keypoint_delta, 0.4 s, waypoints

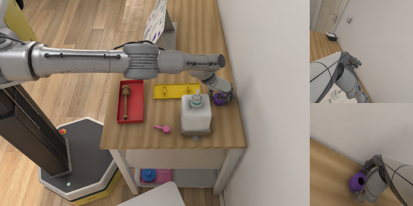R 230 899 663, 0 100 0, 98 0 -21, 54, tips 13 16 134, 25 87 136, 6 86 135, -11 43 72. L -101 478 1023, 73 34 -59, -56 -19 -81, 104, tips 9 10 133, 25 -112 135, 7 -113 135, -11 -113 131. Base. Camera 927, -6 81 58, 100 8 0

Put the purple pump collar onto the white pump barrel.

R499502499521500498483500506t500504500i500493500m500496500r500501500 L500499499500501501500501501m500500500 B500500500
